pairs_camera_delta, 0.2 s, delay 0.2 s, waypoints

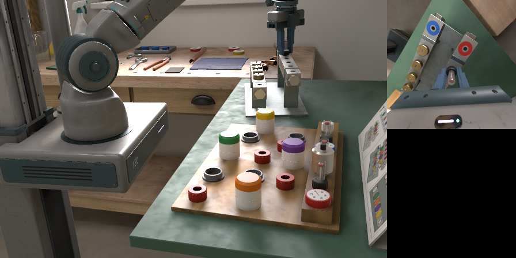R 291 -250 1309, 6 93 36, 87 -23 44, 25. Base. Camera 397, -6 -93 -36

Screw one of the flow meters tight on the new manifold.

position x=+0 y=+1 z=+1 rotation rx=+2.9 ry=+45.6 rz=+17.8 grip=-3 | base forward=+0 left=+0 turn_left=+0.0
